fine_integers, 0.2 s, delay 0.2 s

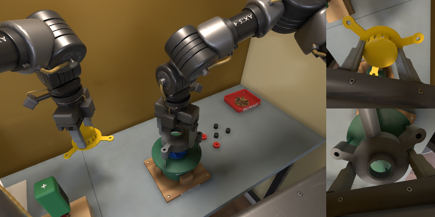R 438 45 974, 0 0 -100, -82 -57 0, 87. L 517 282 1020, 0 0 -100, 90 -43 0, 55. Camera 70 231 1432, 71 -29 -65, -41 -91 -4
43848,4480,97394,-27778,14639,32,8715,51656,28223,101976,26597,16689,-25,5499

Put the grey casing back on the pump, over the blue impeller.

43830,4491,96451,-27778,14641,21,7729,51657,28205,101996,26597,16696,-12,4535
